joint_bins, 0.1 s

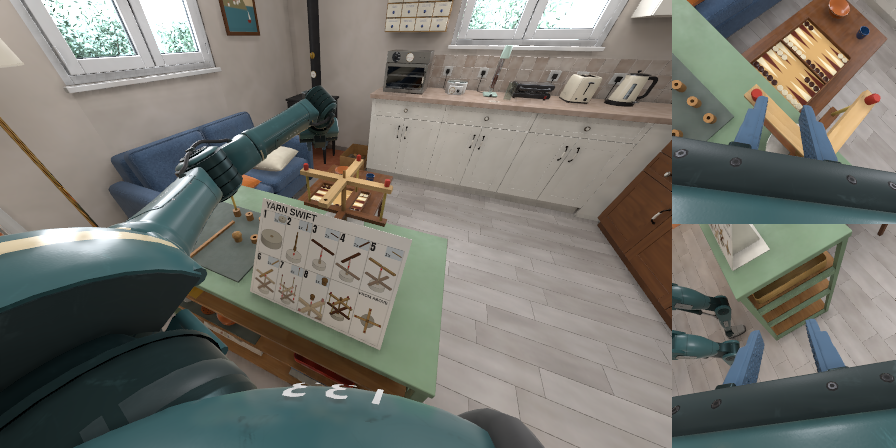R joints 65 64 -44 64 -62 99 -76, 500 -405 347, 12 73 -68, 99 -16 0, 48. L joints 80 45 -62 59 -142 78 54, 670 506 343, 48 48 -73, 71 -71 0, 36. Torso joints 434. Base. Head 34 40. Camera 100 48 621, 64 43 -64, 56 -83 0

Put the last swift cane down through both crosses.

128 127 128 128 128 128 128 110 128 127 128 127 128 127 127 83 128 127 140 128 128 128
